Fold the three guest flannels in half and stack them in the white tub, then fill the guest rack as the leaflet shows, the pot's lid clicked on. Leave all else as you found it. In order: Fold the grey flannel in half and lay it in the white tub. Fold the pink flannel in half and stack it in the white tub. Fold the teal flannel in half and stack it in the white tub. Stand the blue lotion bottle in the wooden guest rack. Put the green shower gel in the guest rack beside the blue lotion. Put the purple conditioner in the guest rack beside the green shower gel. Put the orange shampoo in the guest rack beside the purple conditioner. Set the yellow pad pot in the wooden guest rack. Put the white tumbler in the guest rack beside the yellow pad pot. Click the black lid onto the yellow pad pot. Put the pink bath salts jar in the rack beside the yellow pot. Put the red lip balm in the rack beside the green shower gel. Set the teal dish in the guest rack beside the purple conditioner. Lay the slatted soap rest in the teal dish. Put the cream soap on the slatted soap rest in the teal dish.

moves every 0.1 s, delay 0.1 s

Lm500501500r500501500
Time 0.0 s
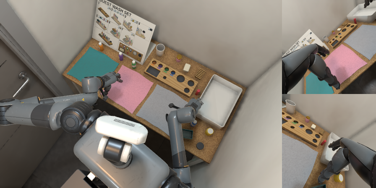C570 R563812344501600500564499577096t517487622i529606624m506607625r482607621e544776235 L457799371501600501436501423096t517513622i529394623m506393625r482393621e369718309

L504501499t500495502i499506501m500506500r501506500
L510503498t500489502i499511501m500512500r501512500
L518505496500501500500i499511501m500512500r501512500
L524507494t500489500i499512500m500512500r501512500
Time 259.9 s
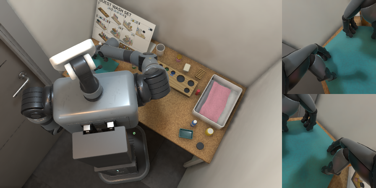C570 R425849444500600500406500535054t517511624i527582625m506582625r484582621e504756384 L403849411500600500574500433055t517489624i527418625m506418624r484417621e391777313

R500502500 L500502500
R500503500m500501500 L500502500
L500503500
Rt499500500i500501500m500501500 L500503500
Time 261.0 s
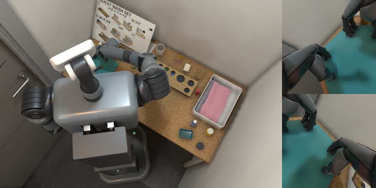C570 R425849444500600500406500535054t517511624i527582625m506582624r484581621e503756384 L403849411500600500574500433054t517489624i527418625m506418625r484418621e391777313

Rt500512500i499488500m500488500r501488500 Lt500488500i499512500m500512500r501512500
Rt500511500i499488500m500488500r501488500 Lt500489500i499512500m500513500r501512500
R502502499t500511500i499494500m500490500r500495500 Lt500490500i499506500m500508500r501506500
Ri499493500m500494500r500496500 Lt500496500i499507500m500502499r500505500
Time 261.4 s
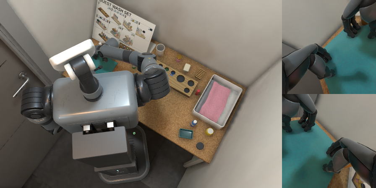C570 R425849444500600500406500535032t517522624i526570625m506570625r486567621e503756384 L403849411500600500574501433031t517477624i526429625m506428626r486433621e391777313

Rt500505500m500495500r500498500 L501503499t500495500
Rt501507498i499494498m500497499r500495500 Lt501493498i499507498m500505498r500504500
Rt502520494i499487496m500493498r501494500 Lt502480494i499514496m500510498r500504500
Rt503529490i499482494m500491496r501494500 Lt504469488i498520493m500513497
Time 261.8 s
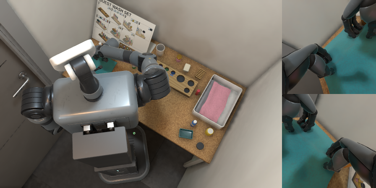C570 R425849444500600500406500535019t517530623i525565624m506565624r486563621e503756384 L403849411500600500574501433019t517469623i525434624m506432624r486437621e391777313

Rt502521493i499487497m500493498 L500502498
R501502501t501509497i500494498 Lt502486494i499511496m500506498r500503499
Rt501503499i500496499m500498500r500499500 Lt501492497i499508498m500504499
Rt500500501i500498500m500499500r500498500 L500502499t500496499i500506499m500503500r500503500
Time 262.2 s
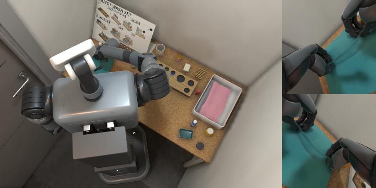C570 R425849444500600500406500535004t518540620i525559623m506561623r486559621e503756384 L404850411500600500574500433004t518459620i525439623m506438623r486440621e391777313

Rt500498501i500499500 L500503499t500500501i500504500m500502501r500502500
Rt500496502i500500501m500500501r500498500 Lt499502501r500503500
Lt499503501i500503500
Rt499496502r500499500 Lt499503501i500502500r500502500
Rr500498500 Lt499503501i500501500m500501500
Rt499497501m500500501 L500503499t500503501r500501500
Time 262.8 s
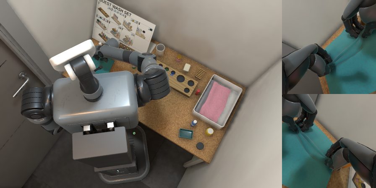C570 R425849444500600500406500535007t517536623i525559624m506560624r487557621e503756384 L403849411500600501574501433008t517464622i525440624m506439624r487443621e391777313

Rm500499501 Lt500503501
hold
Rr500499500 Lt500503501i500500501
hold
Rr500499500
R502502500t500506498i500496499m500498499 Lt500494499i500504499m500502500r500501500
Rt502517494i499490497m500495498 L500502499t502482494i499510496m500506498
R502501500t503528488i499484494m500491496 Lt503471487i499517493m500509496
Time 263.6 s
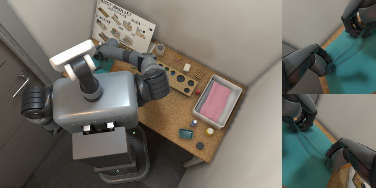C570 R425849444500600500406500535007t517535623i525559624m506559624r487555621e503756384 L403849411500600501574501433009t517466623i525441625m506439624r487444621e391777313

Rt504529486i499483493m500491496 L500501498t504471486i498518492m500509496r500502500
Ri499483493m500491496r500498500
Rt504528486m500490496 Li499518492
Ri499482493 Li498519492m500509496r500501500
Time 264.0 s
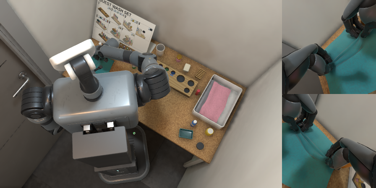C570 R425849444500600500406500535002t517539622i524557624m506558624r487554622e503756384 L404849411500600500574500433002t518460622i525441624m506442624r487446621e391777313

Rt504528486r500498499 Lt504472486
Rt504529486m500489496 Lm500510496r500501500
Ri498481492 Li498520492
Rt504530485r500498500 Lr500501500
Rm500488495
Lt504471486m500510496r500501500
Li498520491
Ri498481492 L500502499t504471485
Li498521491m500511495r500501500
hold
R502500500t504531485r500499500 L500500499t504470485
